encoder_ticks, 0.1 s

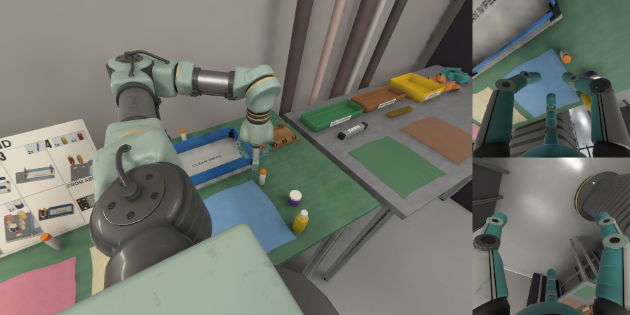R joints 107 7 70 110 24 125 -76, 265 -536 341, 0 0 -100, 0 100 0, 142, tips 0 -82 147, 71 41 147, -71 41 147. L joints 100 89 -105 122 -125 104 0, 329 458 145, 0 0 -100, 100 0 0, 40, tips 0 28 147, 24 -14 147, -24 -14 147. Torso joints 429. Base. Head 62 45. Camera 63 73 617, 33 62 -71, 88 -47 0
3261,2133,2844,3294,2324,3472,1185,142,0,-82,147,71,41,147,-71,41,147,3187,3060,859,3434,623,3235,2049,40,0,28,147,24,-14,147,-24,-14,147,429,0,0,2048,2753,2559

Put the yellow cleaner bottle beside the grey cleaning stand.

3262,2133,2845,3294,2324,3472,1185,142,0,-82,147,71,41,147,-71,41,147,3205,2995,831,3489,635,3208,2174,40,0,28,146,23,-14,146,-24,-14,147,429,0,0,2048,2752,2559
